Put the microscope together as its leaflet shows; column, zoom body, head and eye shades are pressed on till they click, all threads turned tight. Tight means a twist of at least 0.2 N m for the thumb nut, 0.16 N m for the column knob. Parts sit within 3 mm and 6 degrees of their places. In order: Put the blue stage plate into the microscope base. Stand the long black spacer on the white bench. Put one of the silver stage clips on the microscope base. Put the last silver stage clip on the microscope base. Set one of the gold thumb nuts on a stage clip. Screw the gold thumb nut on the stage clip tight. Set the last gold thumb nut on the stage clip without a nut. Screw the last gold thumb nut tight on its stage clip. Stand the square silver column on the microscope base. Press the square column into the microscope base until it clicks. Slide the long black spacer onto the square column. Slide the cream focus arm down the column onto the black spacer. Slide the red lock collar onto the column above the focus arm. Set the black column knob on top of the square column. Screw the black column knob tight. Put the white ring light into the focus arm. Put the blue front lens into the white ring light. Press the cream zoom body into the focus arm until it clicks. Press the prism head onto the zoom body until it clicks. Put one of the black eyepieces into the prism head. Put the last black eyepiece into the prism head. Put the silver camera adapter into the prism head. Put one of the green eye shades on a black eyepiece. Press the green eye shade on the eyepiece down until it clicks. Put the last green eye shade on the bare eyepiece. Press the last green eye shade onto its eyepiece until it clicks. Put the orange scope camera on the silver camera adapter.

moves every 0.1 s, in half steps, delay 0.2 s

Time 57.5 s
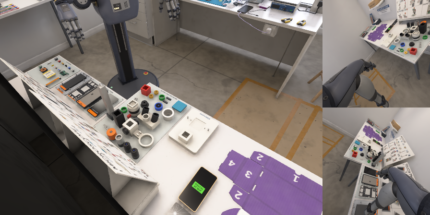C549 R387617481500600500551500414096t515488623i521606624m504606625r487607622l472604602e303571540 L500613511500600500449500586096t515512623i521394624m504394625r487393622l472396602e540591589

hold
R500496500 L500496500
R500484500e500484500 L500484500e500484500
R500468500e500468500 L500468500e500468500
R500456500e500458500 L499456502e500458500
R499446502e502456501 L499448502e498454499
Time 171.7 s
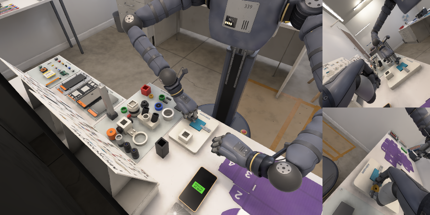C549 R520680390500600500574500433015t519531623i522560625m506561623r490543556l478542551e461604468 L539653333467587538557550435000t521456580i518453624m506456574r490460566l478461560e626612348

Rt499527489i497482493
Rt499524491i498485494
Rt500509497i500494498m500497498
Rt500499500i500501500m500501500
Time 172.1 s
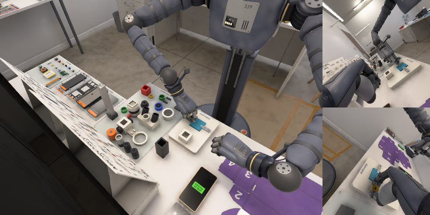C549 R520680390500600500572500431015t519530623i523560626m506562624r490543556l478542551e461604469 L539653333467587538557550435000t521456580i518453624m506456574r490460566l478461560e626612348

Rt500498500i500502500m500502500
Rt500497500i500503500m500503500
Rt500497500i500503500m500504500
Rt498496501i499507500m500505501r500499502l500500502
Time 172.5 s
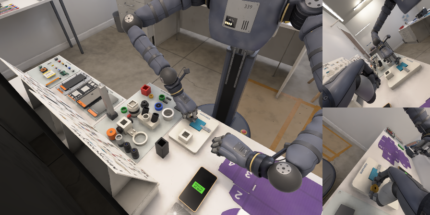C549 R520679390500600500572500431020t519528624i524562626m506564624r490543556l478542551e461604469 L539653333467587538557550435000t521456580i518453624m506456574r490460566l478461560e625612348

Rt497498500i500505499m500502501r500498506l501498505
R504502505500498500500t497499500m500501501r500498504l501497505
R502502504500476500500r500497504l501498505
R502502504499448502500t499500500r500499505l500500503
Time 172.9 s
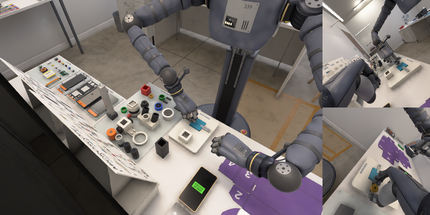C549 R520680390500600500572500431029t517524624i523568625m506568625r490541559l478541554e461603469 L539653333468587538557550435000t521456580i518453624m506456574r490460566l478461560e625612348

R502500501500432500500l500500502e519528467
R502500501500418500500r500501503l500500502
R502502504500406500500m500501500r500500502
R502500504500398500500r500500501
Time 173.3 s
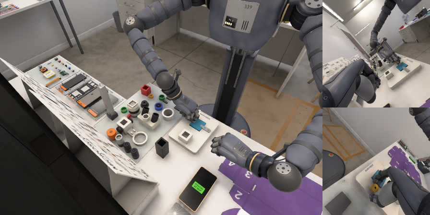C549 R520680390500600500593500462029t516524624i524569625m506568625r490540565l478539558e462605465 L539653333468587538557550435000t521456580i518453624m506456574r490460566l478461560e626612348

R503500502500400500500t499502500i500498500m500497500
R502500501500434500500t499504500i500497500m500496500
R501500503500474500500m500496500
Rt500503500i500497500m500496500
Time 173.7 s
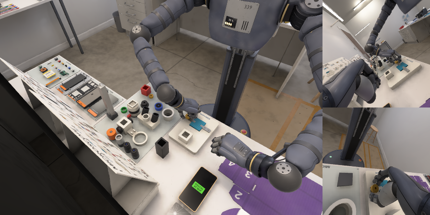C549 R520679390501600500595500531027t515525624i524568625m506567625r490540566l478539559e470609452 L539653333468587538557550435000t521456580i518453624m506456574r490460566l478461560e626612348

Rt500498500i500497500m500496500
Ri500497500m500496500
R502502501i500497500m500501500
Ri500497501
